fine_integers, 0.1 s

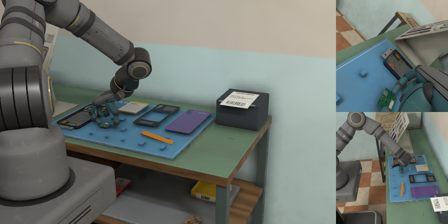R 456 131 830, 0 3 -100, 0 100 3, 15, tips 14 19 91, 14 58 92, 6 37 55. Base. Camera -392 -516 1278, 82 44 -36, 46 -89 -3
45594,13118,83049,-1,31384,431,1545,1446,1917,9077,1408,5773,9187,557,3671,5542,0,0,0

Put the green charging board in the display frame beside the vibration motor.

45479,13528,84102,0,31380,426,77,1413,2181,8951,1529,5328,9068,557,3774,5375,-15,-14,0
